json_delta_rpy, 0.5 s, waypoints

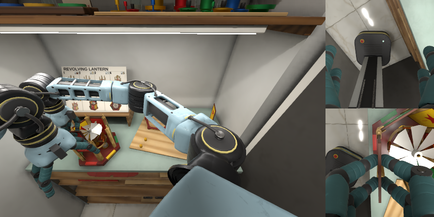R 594 -157 1062, 7 3 -100, 52 -86 1, 0, tips 19 -7 130, 19 6 130, -19 6 131, -19 -7 130. L 403 -80 1114, 0 0 -100, 0 -100 0, 112, tips 19 66 131, 19 -66 131, -19 -66 131, -19 66 131. Base. Head -60 39. Camera 98 -75 1458, 39 -67 -63, -86 -50 0

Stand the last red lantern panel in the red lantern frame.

{"right": {"position": {"x": -0.1, "y": -0.1, "z": -78.4}, "rotation": {"roll": 0.1, "pitch": -0.1, "yaw": 0.0}, "thumb": {"thumb_x": 0.0, "thumb_y": 22.1, "thumb_z": -13.0}, "index": {"index_x": 0.0, "index_y": -33.7, "index_z": -26.2}, "middle": {"middle_x": 0.0, "middle_y": -35.5, "middle_z": -27.7}, "ring": {"ring_x": 0.0, "ring_y": 34.4, "ring_z": -26.5}}, "left": {"position": {"x": -0.1, "y": 0.1, "z": 0.0}}, "base": {"forward": 0.1, "left": 0.2, "turn_left": 0.0}, "head": {"pan": 0.1, "tilt": 0.1}}
